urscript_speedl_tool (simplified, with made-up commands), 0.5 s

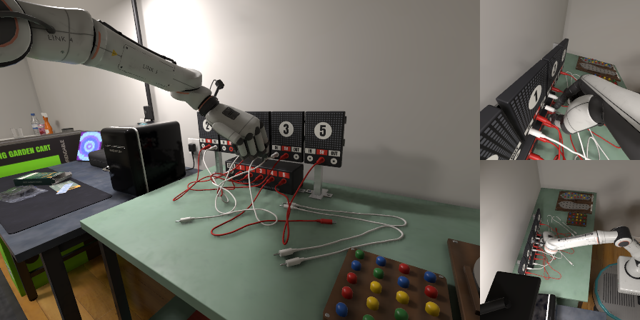R 35 192 695, 25 91 34, 81 1 -59, 2, tips 30 55 177, 31 94 182, 9 62 104, -14 58 93, -30 56 83. Base. Camera 1097, -2 28 96, 100 6 0

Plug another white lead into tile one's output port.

speedl(in_tool([0.000, 0.000, 0.000, 0.00, 0.00, 0.00]), a=5)
rq_move(253)
set_thumb([0.001, -0.012, 0.003])
set_index([-0.003, -0.035, -0.009])
set_middle([0.000, 0.000, 0.000])
set_ring([0.000, 0.000, 0.000])
set_little([0.000, 0.000, 0.000])
set_base([0.000, 0.000, -0.002])
